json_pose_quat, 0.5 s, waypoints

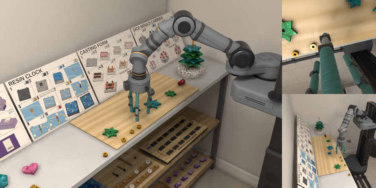R 490 395 94, 0 0 -100, 49 -87 0, 78. Base. Camera -415 1504 1075, 54 -66 -52, -78 -63 1
{"arm": {"position": [0.490, 0.395, 0.094], "rotation": [0.001, -0.967, -0.253, 0.001], "gripper": 0.078}, "base": [0.000, 0.000, 0.000]}

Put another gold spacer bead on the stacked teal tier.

{"arm": {"position": [0.490, 0.394, 0.025], "rotation": [0.001, -0.968, -0.252, -0.002], "gripper": 0.034}}
